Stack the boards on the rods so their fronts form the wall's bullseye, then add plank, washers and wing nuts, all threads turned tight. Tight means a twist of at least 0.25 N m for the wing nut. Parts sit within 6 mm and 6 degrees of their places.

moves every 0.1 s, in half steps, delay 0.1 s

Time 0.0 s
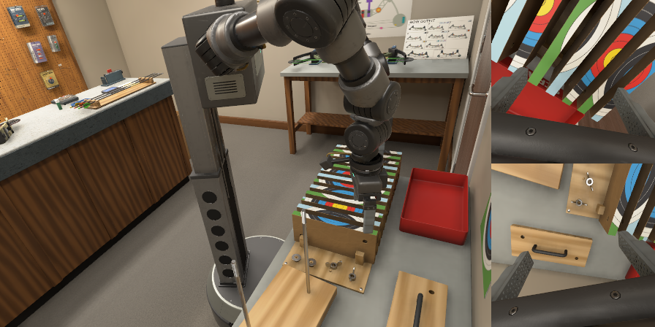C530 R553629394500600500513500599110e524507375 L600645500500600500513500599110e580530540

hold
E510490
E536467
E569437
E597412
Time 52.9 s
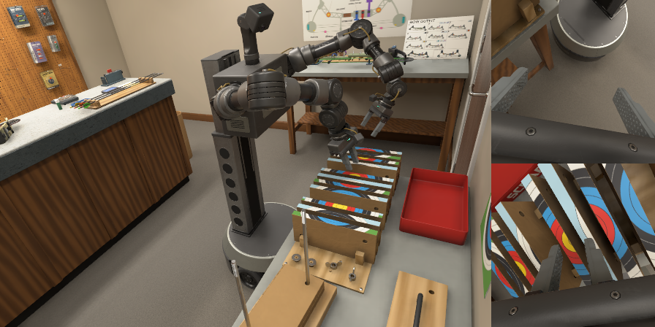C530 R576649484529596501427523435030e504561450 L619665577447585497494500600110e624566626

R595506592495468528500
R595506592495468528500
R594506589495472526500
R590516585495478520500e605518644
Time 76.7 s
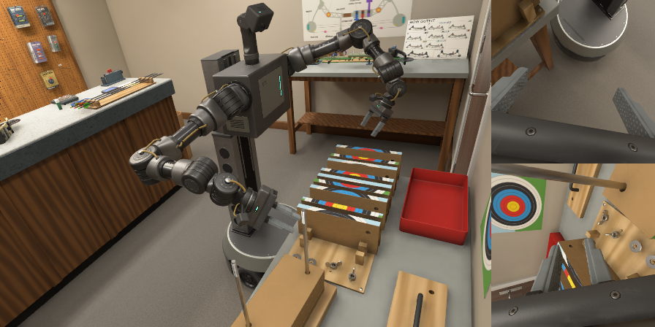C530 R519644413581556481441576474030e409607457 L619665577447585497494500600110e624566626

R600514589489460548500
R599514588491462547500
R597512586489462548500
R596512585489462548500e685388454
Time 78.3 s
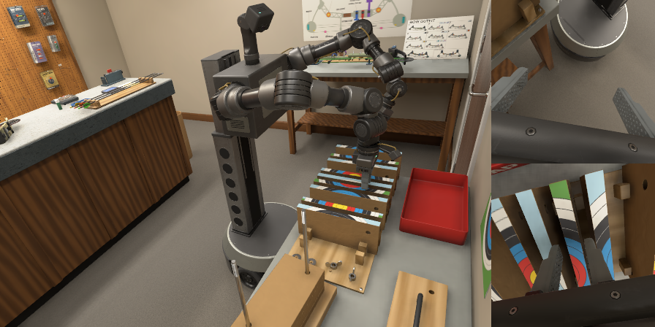C530 R580660465500600500448501414030e523567459 L619665577447585497494500600110e624566626

hold
hold
L500500500
hold
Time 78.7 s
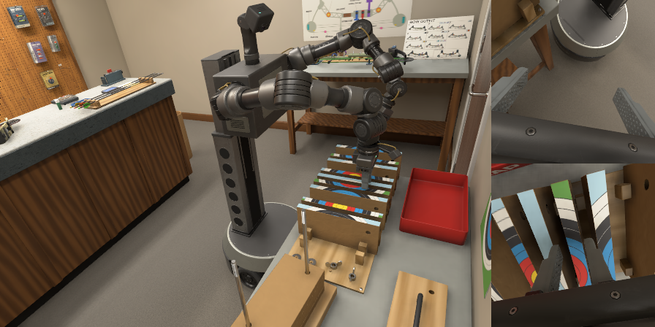C530 R580660466501600500448501414030e523567459 L619665577447585497494500600110e624566626

R500500497
R500500497
hold
hold
R499530499499500501500
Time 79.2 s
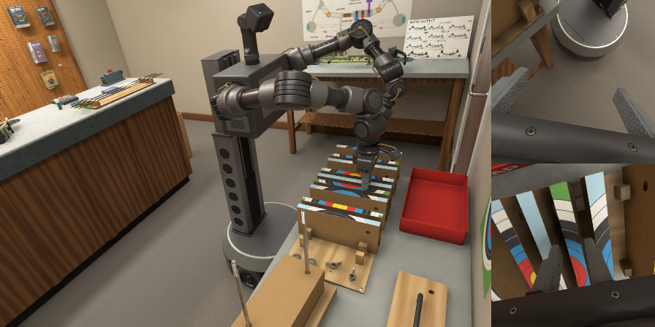C530 R580660465501600500448501414030e523567459 L620665577447585497494500600110e624566626

R499556499
R499560501
R500540500
R500520500
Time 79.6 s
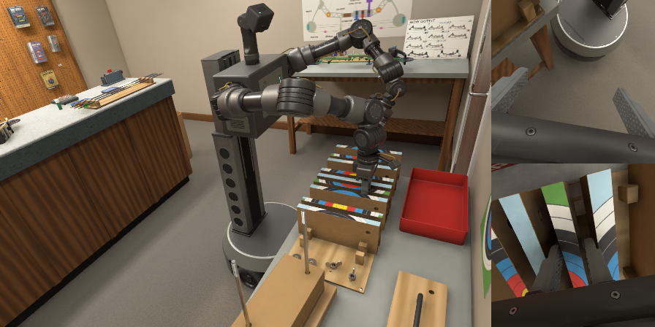C530 R580670465500600500448500414030e525573459 L620665577447585497494500600110e624566626

hold
hold
R499500501500500500470
hold
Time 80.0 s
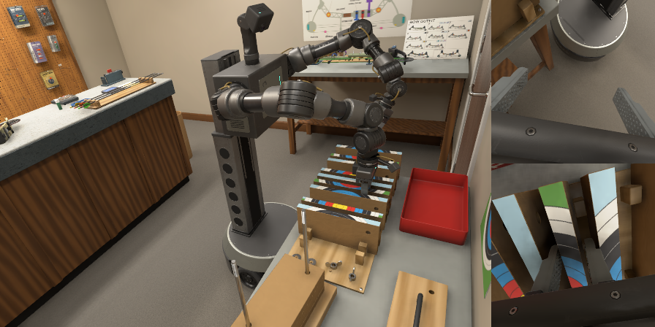C530 R580671465500600500448500414030e525574458 L619665577447585497494500600110e624566626

R500500500
hold
hold
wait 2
R500470500
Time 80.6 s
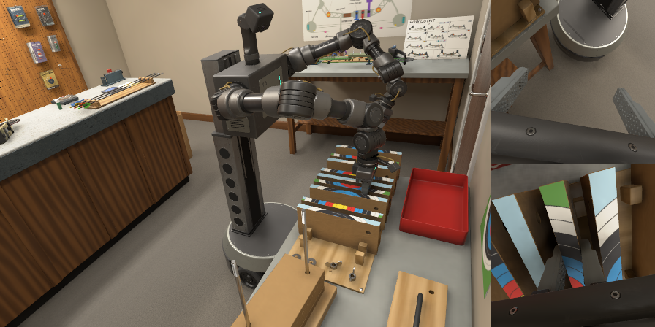C530 R580671465500600500448500414020e525574458 L619665577447585497494500600110e624566626

R500436500
R501398501
R500376500e482418519
R501362501503500500500
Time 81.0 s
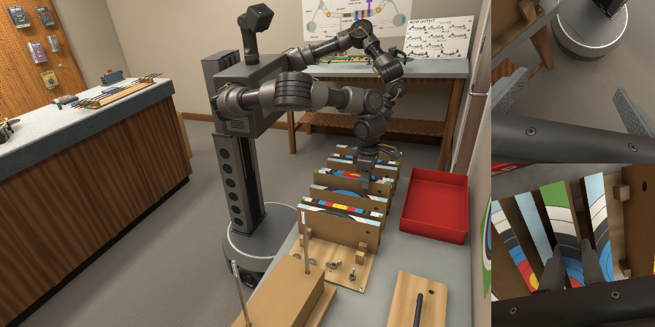C530 R580653465500600500448500414020e522563460 L619665577447585497494500600110e624566626

R500364503506500497500
R496380510520506488500
R487400516535516478500
R469424512546524470500
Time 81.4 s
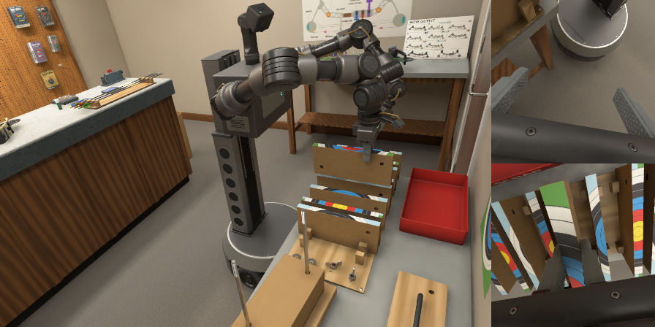C530 R580631466506600508446510416020e516552461 L620665578447584497494500600110e624566626

R449434501548530465500
R423440484545532463500
R406440467542530463500
R396446452539524463500
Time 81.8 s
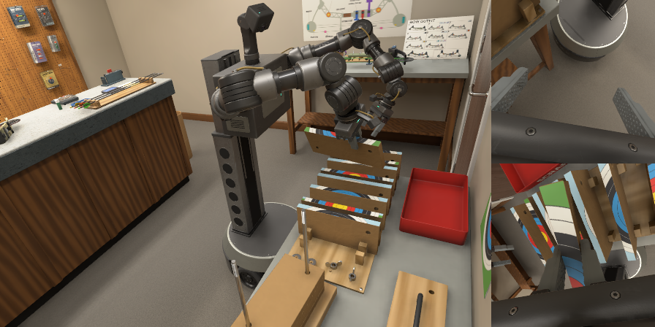C530 R569618465534588533438547437020e487558446 L620665577447585497494500600110e624566626

R393454441535518464500e316578480
R393462429531518466500
R394468425528518466500
R400474419526522464500
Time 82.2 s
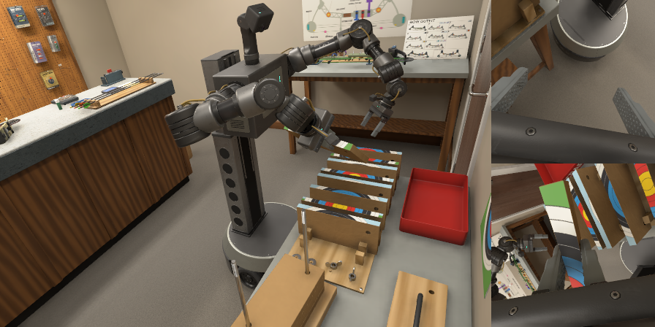C530 R545608451561565545448576461020e443578441 L619665577447585497494500600110e624566626

R404478409526524461500
R408482399525528460500
R417486394522534457500
R421488386519540457500
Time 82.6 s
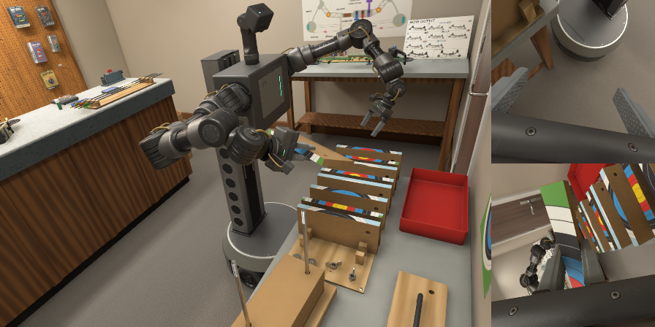C530 R528605434581541542464591481020e425591446 L619665577447585497494500600110e624566626

R425488382516544457500e433574549
R423488378512548459500e445576550
R425490376508552460500e457574544
R422494374502556472500e467558537
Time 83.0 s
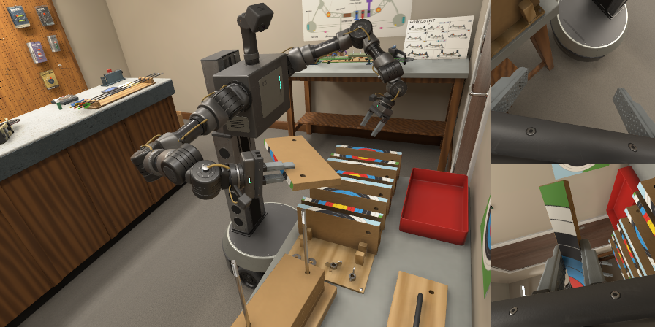C530 R511602407599508511492600499020e409609458 L619665577447585497494500600110e624566626

R419494374500558483500e476542530
R419496374498558493500e485526521
R418500375500560497500
R421508381501562499500
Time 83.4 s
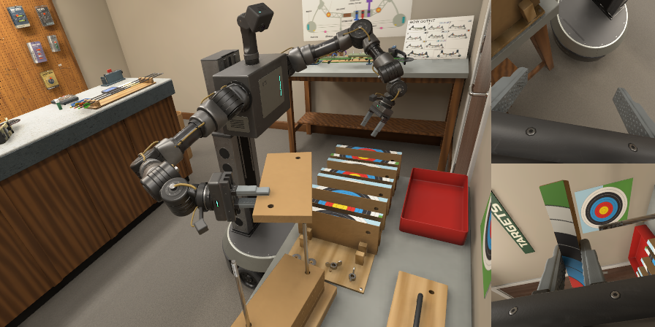C530 R494602382596500472500600500020e405615463 L619665577447585497494500600110e624566626

R429516395500558500500
R448524421500546500500e500524508
R467528451500530500500
R486518478500516500500
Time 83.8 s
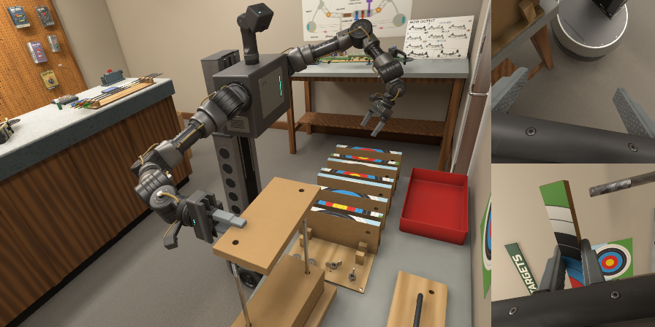C530 R482607365582500443500600500020e404619465 L619665577447585497494500600110e624566626

hold
hold
hold
hold
